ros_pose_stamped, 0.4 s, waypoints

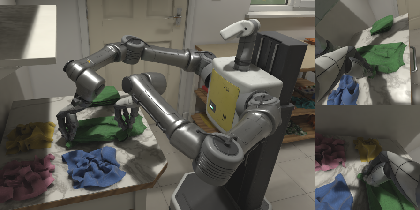R 759 18 843, 0 24 -97, 74 -65 -17, 0, tips 18 46 133, 24 60 135, 7 60 135, -11 56 131. L 545 41 879, 0 0 -100, -66 75 0, 0, tips 17 -43 136, 25 -56 136, 6 -55 135, -11 -51 132. Base. Camera 742 901 1457, -30 -82 -49, -95 31 5
right_pose: {position: {x: 0.7586, y: 0.0180, z: 0.8426}, orientation: {x: -0.908, y: -0.400, z: -0.049, w: 0.112}}
right_gripper: {position: 0.0000}
right_thumb: {thumb_x: 0.0179, thumb_y: 0.0459, thumb_z: 0.1326}
right_index: {index_x: 0.0245, index_y: 0.0604, index_z: 0.1352}
right_middle: {middle_x: 0.0066, middle_y: 0.0604, middle_z: 0.1350}
right_ring: {ring_x: -0.0111, ring_y: 0.0561, ring_z: 0.1312}
left_pose: {position: {x: 0.5450, y: 0.0408, z: 0.8793}, orientation: {x: 0.352, y: -0.936, z: 0.001, w: 0.002}}
left_gripper: {position: 0.0000}
left_thumb: {thumb_x: 0.0172, thumb_y: -0.0431, thumb_z: 0.1357}
left_index: {index_x: 0.0252, index_y: -0.0561, index_z: 0.1363}
left_middle: {middle_x: 0.0063, middle_y: -0.0552, middle_z: 0.1353}
left_ring: {ring_x: -0.0115, ring_y: -0.0510, ring_z: 0.1318}
base: {forward: 0.0000, left: 0.0000, turn_left: 0.000}

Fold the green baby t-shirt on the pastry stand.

right_pose: {position: {x: 0.7590, y: 0.0306, z: 0.8374}, orientation: {x: -0.912, y: -0.402, z: -0.032, w: 0.075}}
right_thumb: {thumb_x: 0.0189, thumb_y: 0.0587, thumb_z: 0.1277}
right_index: {index_x: 0.0233, index_y: 0.0526, index_z: 0.1318}
right_middle: {middle_x: 0.0063, middle_y: 0.0566, middle_z: 0.1332}
right_ring: {ring_x: -0.0111, ring_y: 0.0570, ring_z: 0.1312}
left_pose: {position: {x: 0.5464, y: 0.0770, z: 0.8662}, orientation: {x: 0.362, y: -0.932, z: 0.001, w: 0.002}}
left_thumb: {thumb_x: 0.0202, thumb_y: -0.0661, thumb_z: 0.1278}
left_index: {index_x: 0.0220, index_y: -0.0427, index_z: 0.1314}
left_middle: {middle_x: 0.0059, middle_y: -0.0495, middle_z: 0.1325}
base: {forward: 0.0000, left: 0.0001, turn_left: 0.000}
